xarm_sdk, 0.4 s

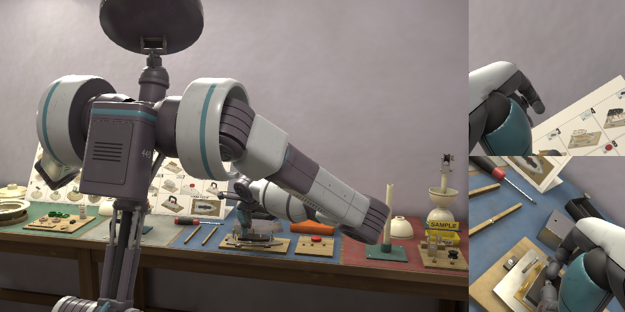R 628 -52 35, 0 -3 -100, 94 33 -1, 2, tips 24 42 133, 27 74 135, 9 54 90. L 844 300 344, 36 5 -93, -93 -10 -36, 39, tips 22 -17 145, 22 -99 147, 9 -54 92. Base. Camera -988 -625 677, 92 35 -20, 36 -93 0
right.set_servo_cartesian([627.9, -52.0, 34.5, -179.4, 1.4, 109.2])
right.set_gripper_position(13)
right.move_thumb(23.6, 41.7, 133.2)
right.move_index(26.8, 73.6, 135.0)
right.move_middle(8.8, 54.1, 90.4)
left.set_servo_cartesian([844.2, 299.8, 343.6, -158.7, 0.4, -83.7])
left.set_gripper_position(277)
left.move_thumb(21.9, -17.4, 145.1)
left.move_index(21.9, -99.1, 146.6)
left.move_middle(8.8, -54.0, 92.5)
base.move(0.0, 0.0, 0.0)

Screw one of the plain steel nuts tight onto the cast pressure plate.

right.set_servo_cartesian([629.1, -50.4, 34.4, -179.1, 0.1, 144.9])
right.set_gripper_position(0)
right.move_thumb(24.2, 45.5, 133.2)
right.move_index(27.1, 72.8, 135.1)
right.move_middle(8.8, 54.1, 93.4)
left.set_servo_cartesian([844.9, 300.9, 342.8, -158.7, 0.3, -83.7])
left.set_gripper_position(281)
left.move_thumb(22.3, -17.6, 145.6)
left.move_index(21.5, -98.5, 146.9)
left.move_middle(8.8, -54.2, 92.4)
base.move(-0.1, 0.1, 0.0)
